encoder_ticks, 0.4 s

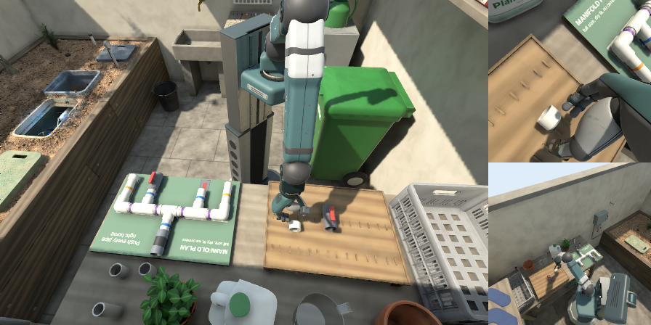R joints 42 49 103 28 97, 453 -313 1028, 45 40 -80, -60 -53 -60, 46, tips 15 17 124, 24 77 126, 6 77 125. Torso joints 877. Base. Camera 584 -638 1732, -46 40 -79, 67 74 -2
2527,2603,3215,2371,3147,46,15,17,124,24,77,126,6,77,125,877,0,0,2048

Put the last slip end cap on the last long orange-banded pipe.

2527,2689,3162,2339,3153,46,15,16,124,24,77,126,6,78,125,877,0,0,2048
